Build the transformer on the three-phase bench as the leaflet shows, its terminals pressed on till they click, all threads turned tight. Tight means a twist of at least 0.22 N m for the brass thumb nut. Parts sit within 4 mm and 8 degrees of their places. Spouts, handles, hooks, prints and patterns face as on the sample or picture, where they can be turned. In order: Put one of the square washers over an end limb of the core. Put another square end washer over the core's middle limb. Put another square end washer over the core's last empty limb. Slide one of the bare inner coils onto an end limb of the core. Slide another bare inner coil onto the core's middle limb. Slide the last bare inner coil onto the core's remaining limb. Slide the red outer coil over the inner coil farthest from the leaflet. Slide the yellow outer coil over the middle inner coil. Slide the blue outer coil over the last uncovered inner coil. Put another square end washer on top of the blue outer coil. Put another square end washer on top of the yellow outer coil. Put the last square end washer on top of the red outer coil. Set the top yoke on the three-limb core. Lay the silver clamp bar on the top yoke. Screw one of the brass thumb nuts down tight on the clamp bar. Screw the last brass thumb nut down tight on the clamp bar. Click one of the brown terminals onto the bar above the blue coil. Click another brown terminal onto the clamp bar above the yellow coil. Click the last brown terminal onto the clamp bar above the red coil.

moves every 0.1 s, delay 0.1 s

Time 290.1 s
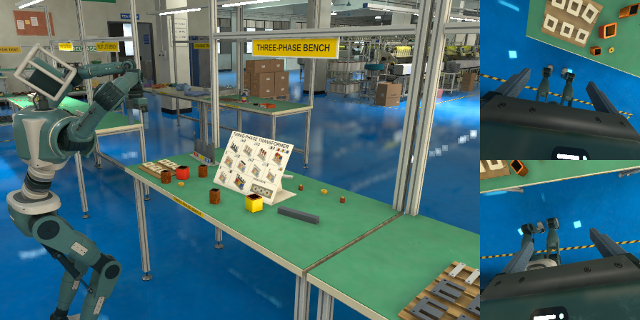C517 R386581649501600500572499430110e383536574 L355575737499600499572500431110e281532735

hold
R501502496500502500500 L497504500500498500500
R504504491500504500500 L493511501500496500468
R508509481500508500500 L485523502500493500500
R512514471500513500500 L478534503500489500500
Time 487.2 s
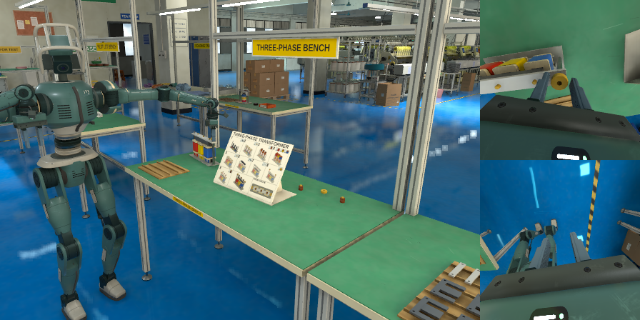C517 R289592610500600499435499424039e221564592 L458631781500600501527501404040e386562795

L499500501500442500500
L500500500500442500500
L500500500500442500500
L500500500500442500500
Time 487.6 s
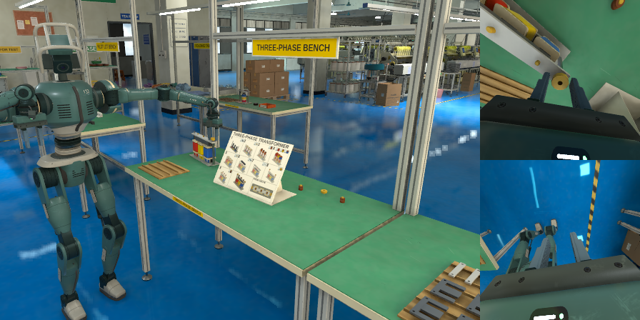C517 R289592610500600499435499424039e221563592 L458631782499600501589501455040e386562795

L500500500500442500500
L500500500500442500500
L500500500500442500500
Re500500499 L500500500500442500500e500496500
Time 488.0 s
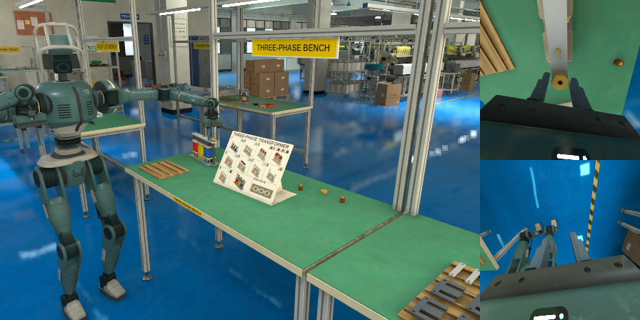C517 R289592610500600499435499424039e221563592 L458631782499600501593501536040e386562795

L500500500500442500500
L500500500500442500500
L500500500500442500500
L500500501500442500500
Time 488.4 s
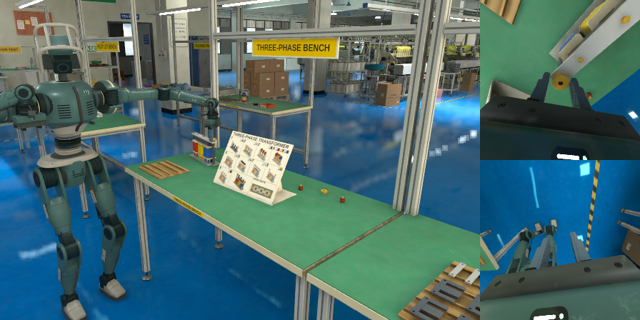C517 R289592610500600499435499424039e221564592 L458631782499600501536500593040e386561795

L500500500500443500500
L500500500500442500500
L500500500500442500500
L500500500500442500500
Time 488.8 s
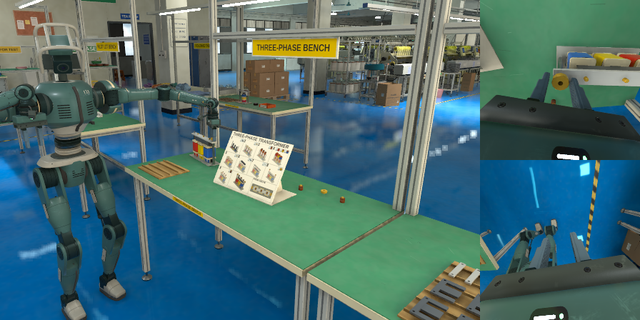C517 R289592610500600499435499424039e221563592 L458631782499600500455499589040e386561795

Re500500499 L500500500500442500500e501497499
L500500500501442500500
L500500500500442500500
L500500500500442500500
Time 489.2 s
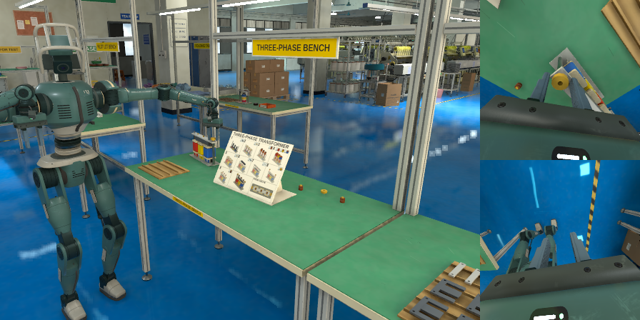C517 R289592610500600499435499424039e221564592 L458631782499600501404499527040e386561795

L500500500500442500500
L500500500500442500500
L500500500500442500500
L500500500500442500500
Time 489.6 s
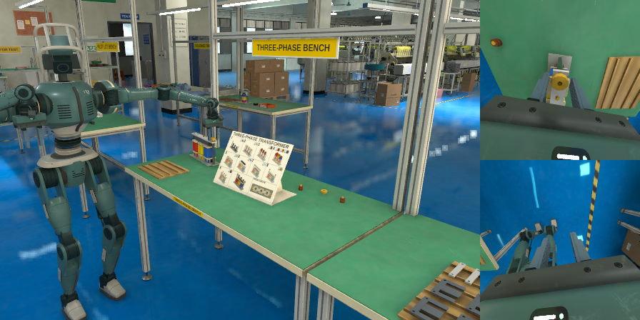C517 R289592610500600499435499424039e221564592 L458631782499600501415500447040e386561795

L500500500500454500460
L500501500500477500500
hold
hold
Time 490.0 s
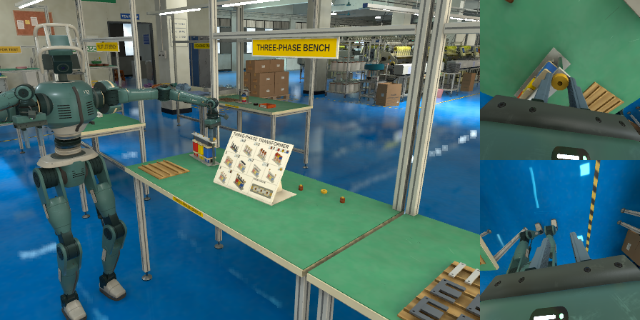C517 R289592610500600499435499424039e221563592 L458631782499600501453501412031e386561795

L500501500500500500500
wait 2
Re500500499 L500501500500523500500e501497499
L500501500500546500500
L500501500500557500500
L500501500500558500500
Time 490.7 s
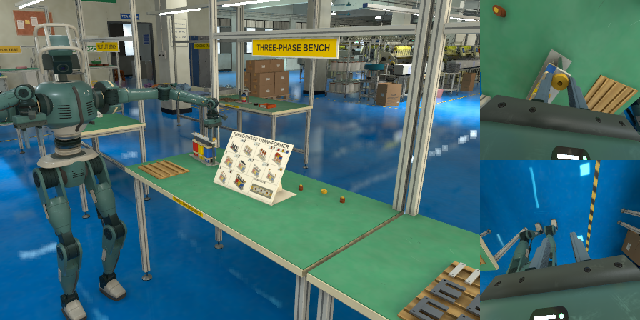C517 R289592610500600499435499424039e221564592 L458631782500600501428500431031e386560795

L500501500500558500500
L500501500500558500500
L500501500500558500500
L500501500500558500500
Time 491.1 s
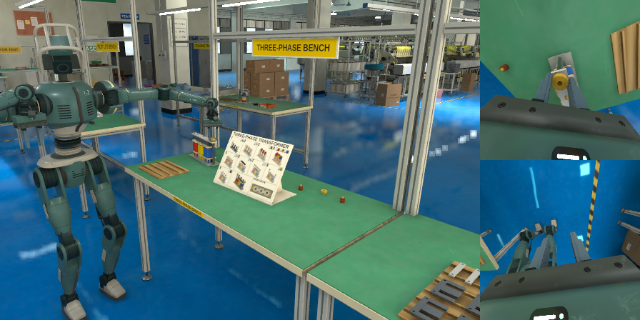C517 R289592610500600499435499424039e221564592 L458631782500600501400500506031e386561795

L500501500500558500500
Re500500499 L500501500500558500500e501498498
L500501500500558500500
L500501500500558500500
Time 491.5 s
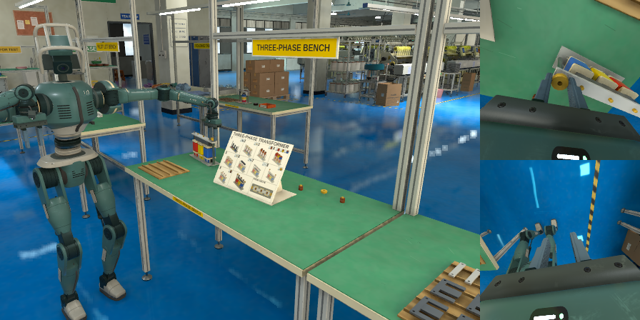C517 R289592610500600499435499424039e221564592 L458631782499600500438499578031e386561795

L500501500500558500500
L501501500500558500500
L501501500500558500500
L501501499500558500500
